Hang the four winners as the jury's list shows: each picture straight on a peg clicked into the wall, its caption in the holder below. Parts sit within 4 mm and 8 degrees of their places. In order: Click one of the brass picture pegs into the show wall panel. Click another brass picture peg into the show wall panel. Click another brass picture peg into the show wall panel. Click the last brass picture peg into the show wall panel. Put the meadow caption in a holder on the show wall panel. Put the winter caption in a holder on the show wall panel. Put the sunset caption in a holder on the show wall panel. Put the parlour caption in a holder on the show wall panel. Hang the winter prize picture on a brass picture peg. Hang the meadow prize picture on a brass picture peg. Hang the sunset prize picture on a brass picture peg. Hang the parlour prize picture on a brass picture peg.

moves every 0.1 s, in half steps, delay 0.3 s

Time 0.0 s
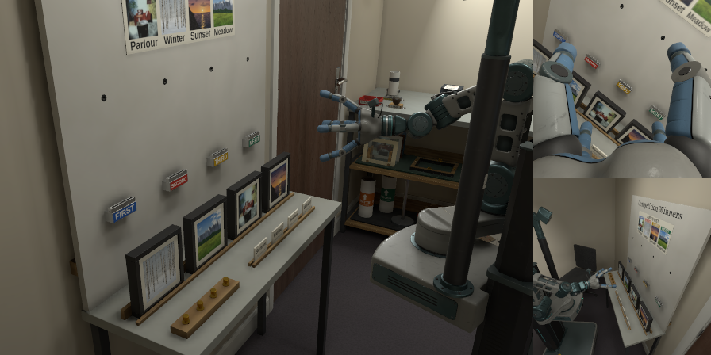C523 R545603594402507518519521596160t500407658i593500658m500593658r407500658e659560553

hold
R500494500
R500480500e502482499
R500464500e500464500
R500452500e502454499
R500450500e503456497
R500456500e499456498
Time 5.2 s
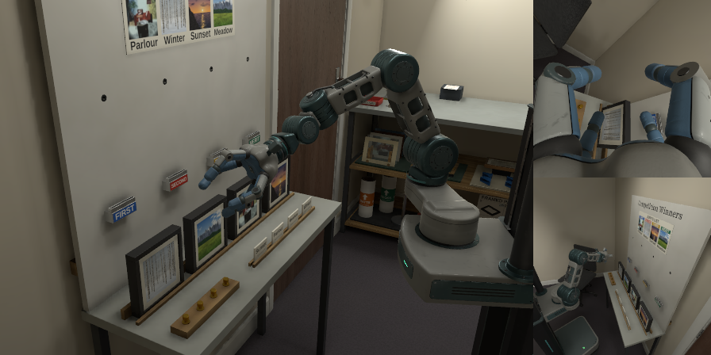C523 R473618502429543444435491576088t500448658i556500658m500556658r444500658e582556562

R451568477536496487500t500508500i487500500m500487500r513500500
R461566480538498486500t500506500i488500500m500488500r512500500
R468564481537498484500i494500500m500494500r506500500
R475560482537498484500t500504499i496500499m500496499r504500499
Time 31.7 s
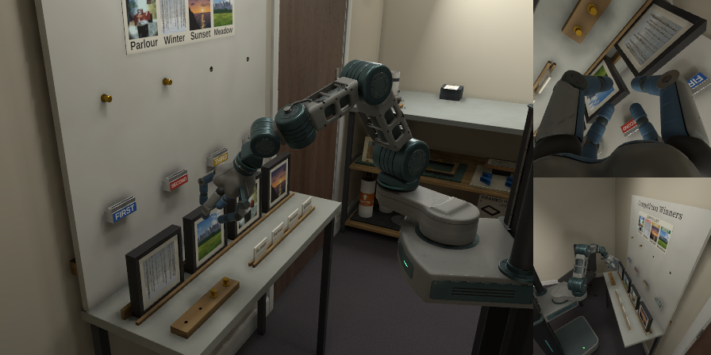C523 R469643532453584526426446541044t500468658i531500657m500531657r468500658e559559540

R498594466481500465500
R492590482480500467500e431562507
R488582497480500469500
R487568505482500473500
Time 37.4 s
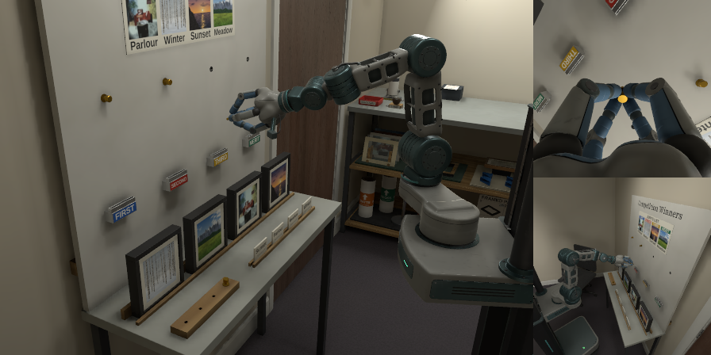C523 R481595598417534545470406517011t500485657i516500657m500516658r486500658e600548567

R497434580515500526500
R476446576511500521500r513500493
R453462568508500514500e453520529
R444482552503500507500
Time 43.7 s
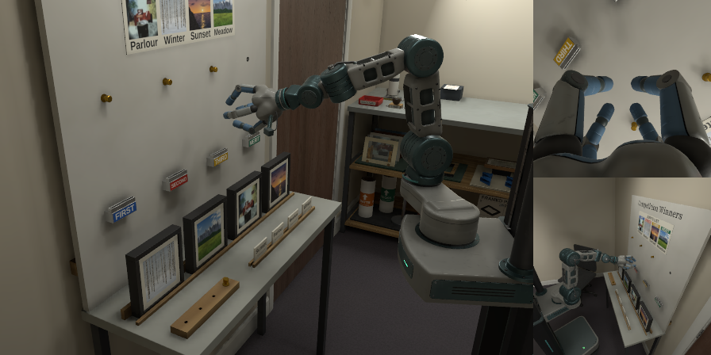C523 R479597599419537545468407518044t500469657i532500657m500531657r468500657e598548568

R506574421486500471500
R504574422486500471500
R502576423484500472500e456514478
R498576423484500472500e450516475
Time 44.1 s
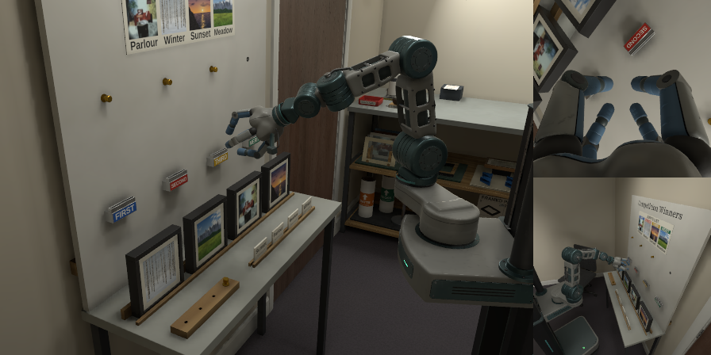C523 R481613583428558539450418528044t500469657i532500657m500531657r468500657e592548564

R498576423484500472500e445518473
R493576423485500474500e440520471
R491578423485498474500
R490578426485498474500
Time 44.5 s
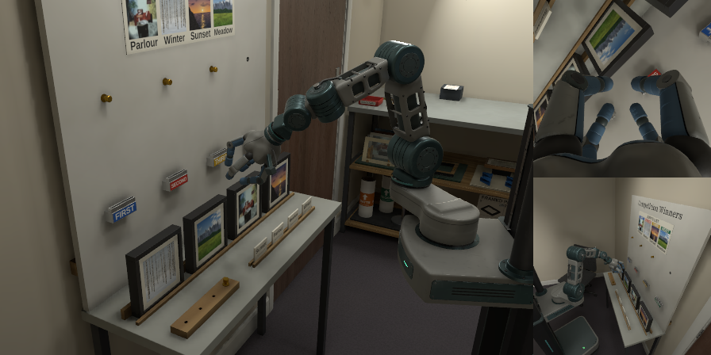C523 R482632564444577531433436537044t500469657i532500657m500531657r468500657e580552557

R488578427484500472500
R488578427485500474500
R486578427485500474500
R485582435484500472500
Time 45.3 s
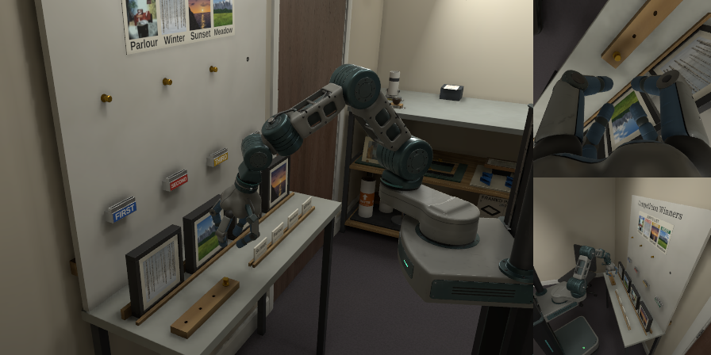C523 R478666534479597512415476547044t500469657i532500657m500531657r468500657e550566544

R490548507488500481500
R493524505493500490500
R498508501497500497500
hold
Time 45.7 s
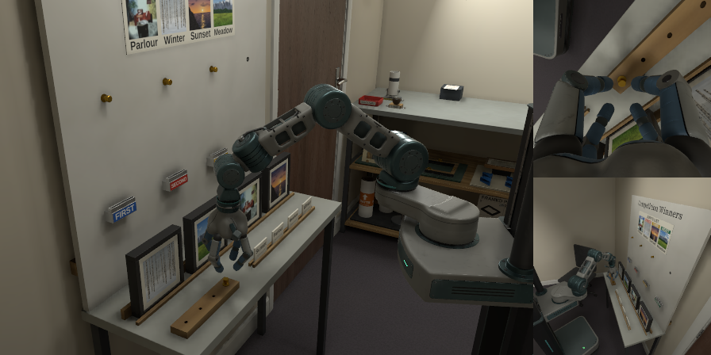C523 R476679533497600502413497548044t500469657i532500657m500531657r468500657e539576546

hold
hold
R498520501t500504500i496500500m500496500r504500500
R499540503
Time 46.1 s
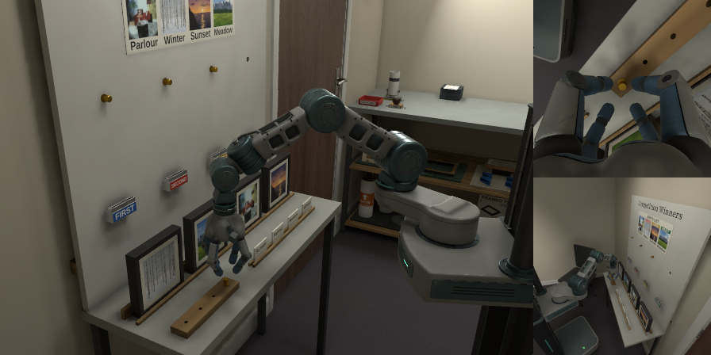C523 R475681533500600500413500549044t500469657i532500657m500531657r468500657e535579547

R497548503t500505500i496500500r504500500
R498540501t500505500i496500500m500496500r504500500
R500528500t500505500i496500500m500496500r504500500
R500516500t500505500i496500500m500496500r504500500
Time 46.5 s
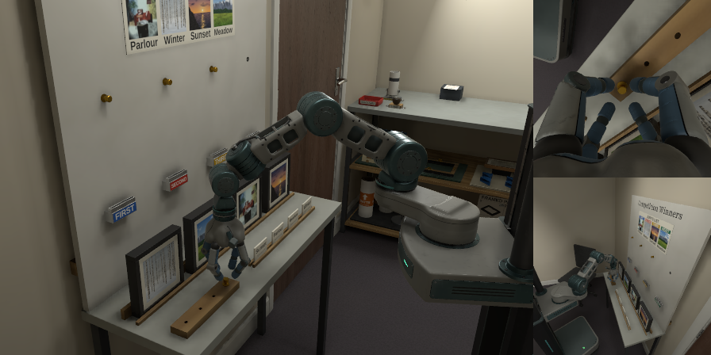C523 R475688533500600500413500548036t500473657i528500657m500528657r472500657e533582546

R500508500t500505500i496500500m500496500r504500500
Rt500505500i496500500m500496500r504500500
Rt500505500i496500500m500496500r504500500
Rt500505500i496500500m500496500r504500500
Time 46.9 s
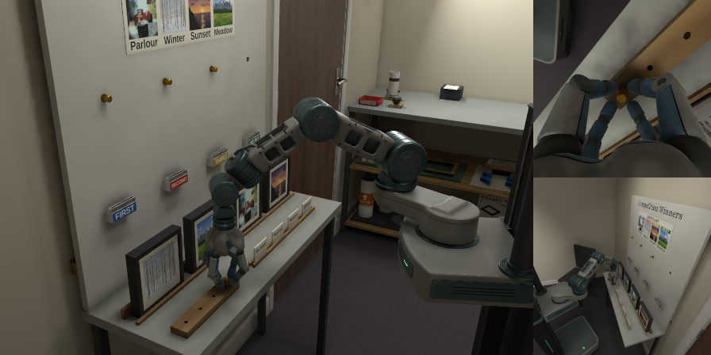C523 R475692533500600500413500548027t500478657i524500657m500524657r476500657e532584546

Rt500505500i496500500m500496500r504500500
Rt500505500i496500500m500496500r504500500
Rt500499500i496500500m500496500r504500500
Rt500499499i496500500m500501500r504500500
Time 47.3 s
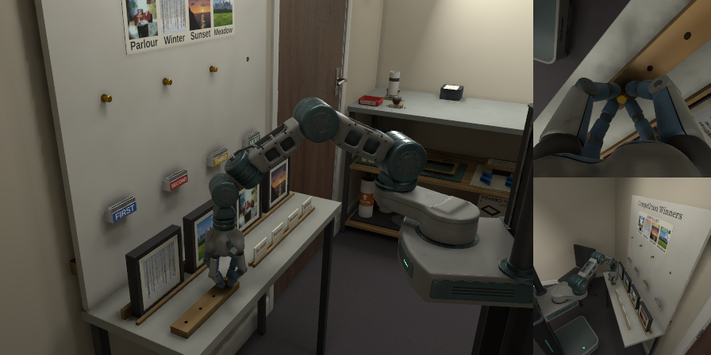C523 R475692533500600500413500548016t500484657i520500657m500520657r480500657e532584546

Rt500499499i496500500m500501500r499500500
Ri495500500
Rt500503499i497500498m500495498r505500498
Rt500505498i495500496m500492497r509500496
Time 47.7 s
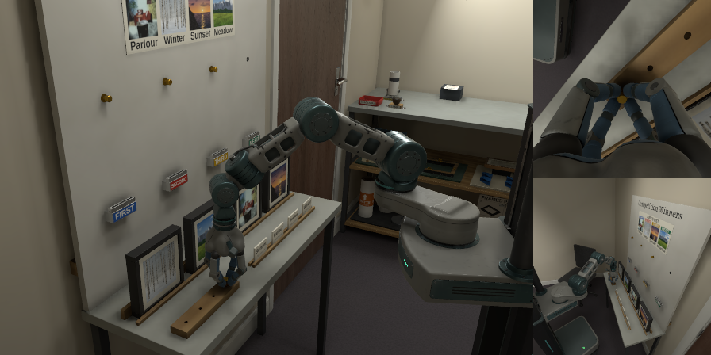C523 R475692533500600500413500548015t500484657i515500657m500518658r483500658e532584546

Rt500504499i497500497m500494498r508500497
Rt500504499i495500497m500494498r508500497
Rt500504498i493500497m500493497r509500496
Rm500492496
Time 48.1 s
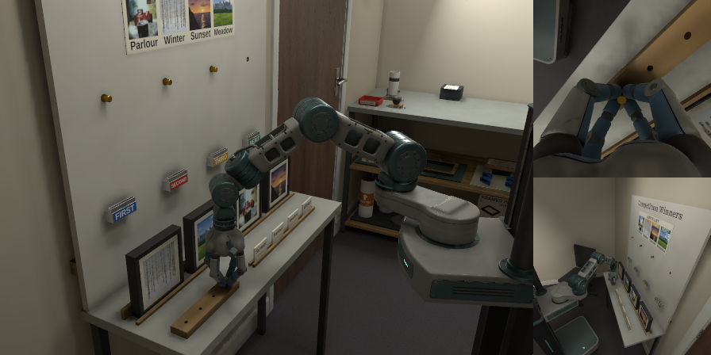C523 R475692533500600500413500548012t500486657i514500657m500517657r483500658e532584546

Rr510500496
Rt500504498
hold
hold
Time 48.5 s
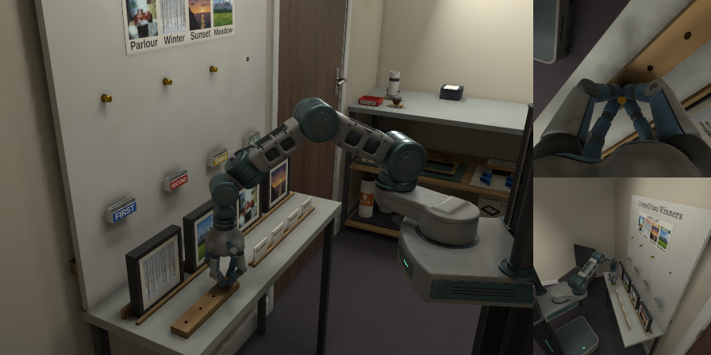C523 R475692533500600500413500548011t500486657i514500657m500516657r483500658e532584546

R501500502
hold
hold
hold
R498480501
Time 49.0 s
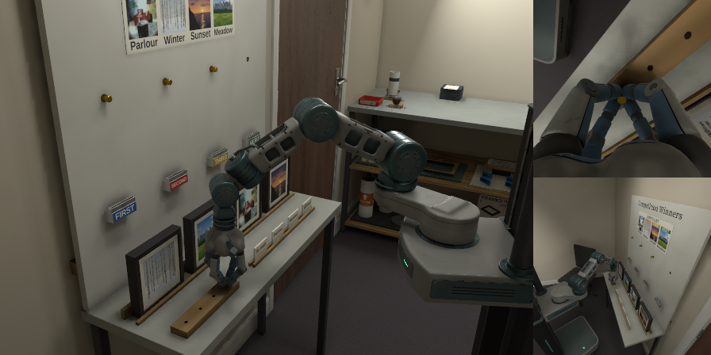C523 R475692533500600500413500548011t500486657i514500657m500516657r483500658e532584546

R500458500
R500436500502500504500
R503424503506500508500
R511416521509500516500e559446510
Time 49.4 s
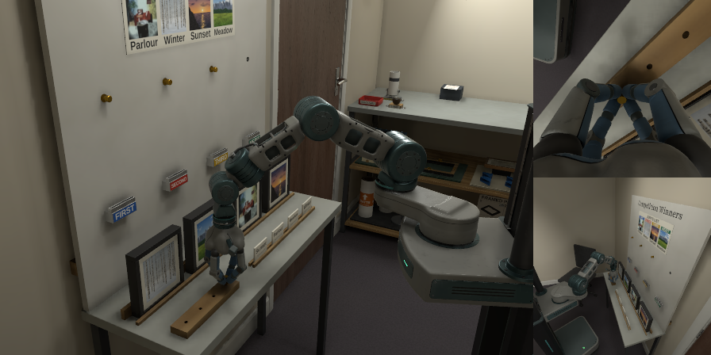C523 R475688533500600500413500548011t500486657i514500657m500517657r483500658e533582546

R520412542510500519500t500505497i494500497m501492496r511500494
R528418566514500522500t500504498m501492497r510500495
R530428576515500524500t500505498m501491496r511500494
R534434579515500524500t500504498i495500497m501492496r510500495
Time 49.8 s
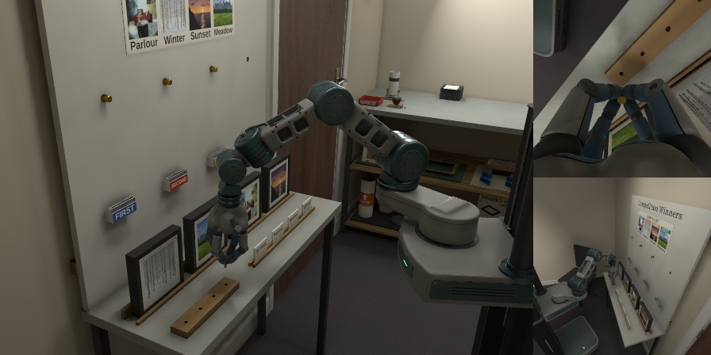C523 R476674536491600504413491548011t500486657i514500657m500517657r483500658e540574547

R533434584515500524500m501492496
R533434584514500522500m502492496
R533436584514500522500i495500498m502492496
R535436583515500524500m502492496
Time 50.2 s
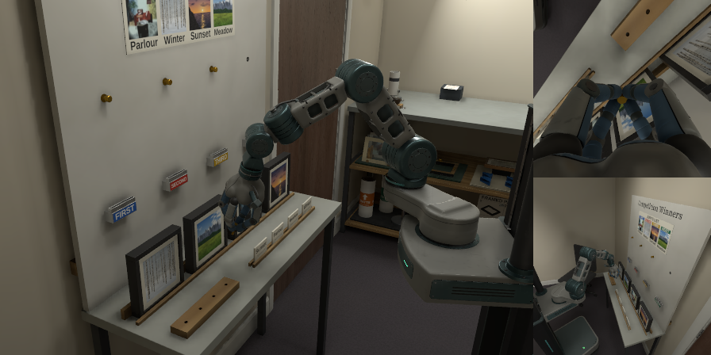C523 R483656555472595515417468546011t500486657i514500656m500516657r483500658e563559556

R535434583515500524500m502492496
R531434583515502524500m502492496
R529436583515502524500m502492496
R527438584515500524500m502492496
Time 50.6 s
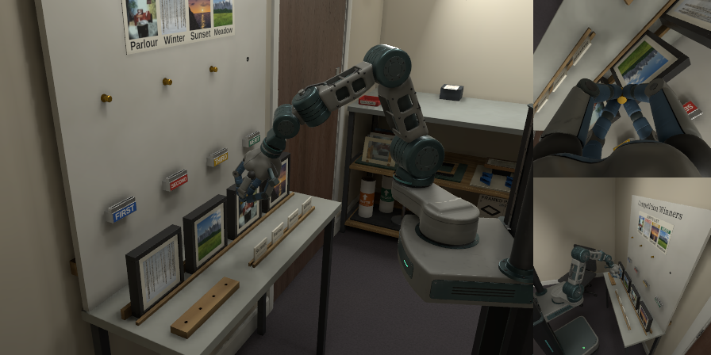C523 R489644570457588523423452542011t500486657i514500657m500516657r483500658e576553561

R528436586513500525500m502492496
R524436587512500523500m502492496
R522436586514500522500m502492496
R520438587514500522500m502492496
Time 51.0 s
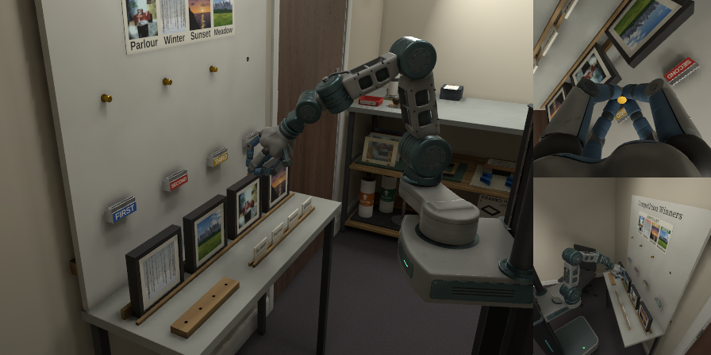C523 R494630588443576531434435536011t500486657i514500657m500516657r483500658e593549567

R519438590513500525500m502492496
R518440592513502525500m502492496
R515440591512500523500m502492496
R514438588514500522500m502492496
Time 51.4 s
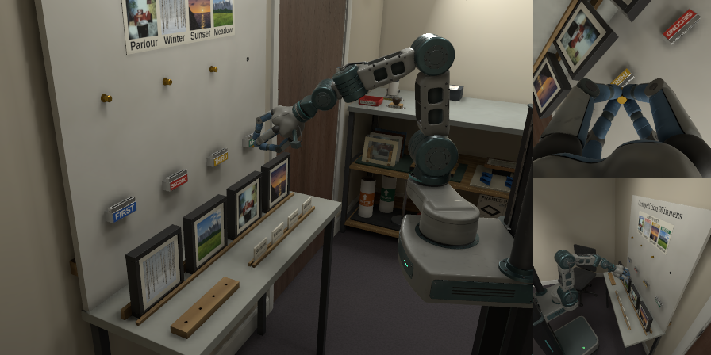C523 R499616607431562537446421530011t500486657i514500657m500516657r483500658e607547570

R514438590514500522500i494500497m502492496
R512438590513500525500m502492496
R513440592513500525500m502492496e511508526
R515440591512500523500t501505498i493500497m503490495r511500494
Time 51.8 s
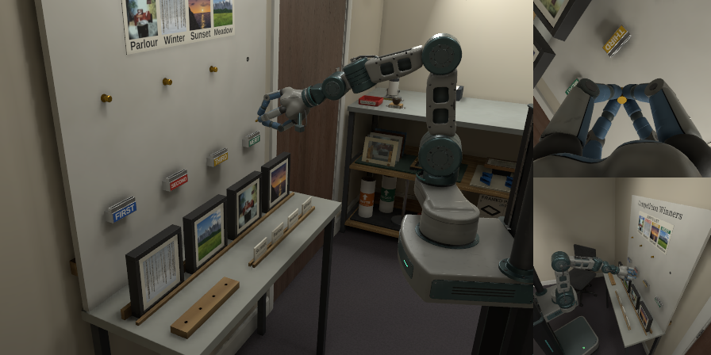C523 R502603626422546543460411522011t500486657i514500657m500516657r483500658e614547572

R515440591512500523500t501506497i492500496m503489494r512500493
R512440590512500523500t501507497i491500496m503488494r514500493
R511442591515500524500t501507497m503488494
R515438591515500524500t501507497m503488494
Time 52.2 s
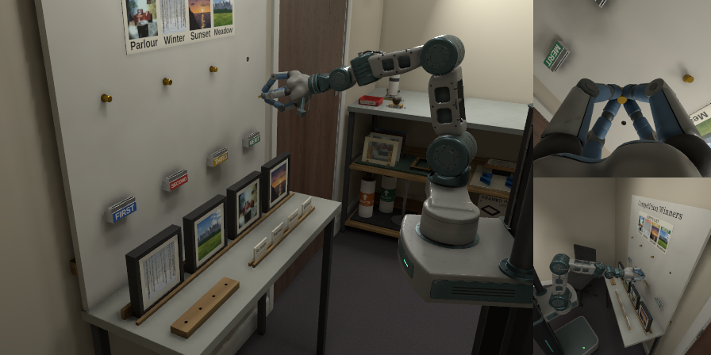C523 R505588648415526546478403513011t500486657i514500657m500516657r483500657e616549579

R508442590512500523500t501507497m503488494
R484452585510500519500t501507497m503488494
R461466577508500514500t501507497m503488494
R446482558t501507496m503488494
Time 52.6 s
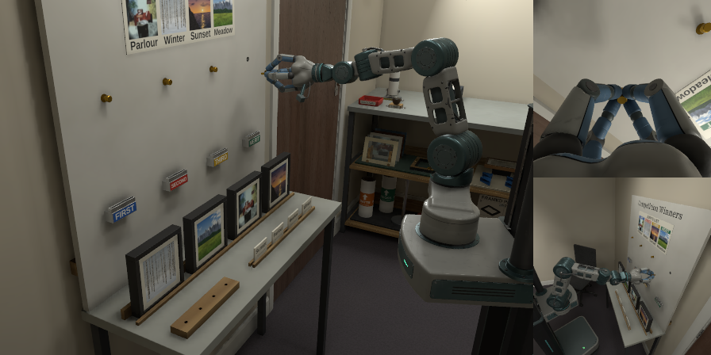C523 R507575667413507548494400503010t500487657i513500657m500516657r483500657e613552588

R448494537502500504500t501507496m503488494
R468500516t501507496m503488494
Rt501506497m503488494
Rt501505497i493500496m503490495r511500494
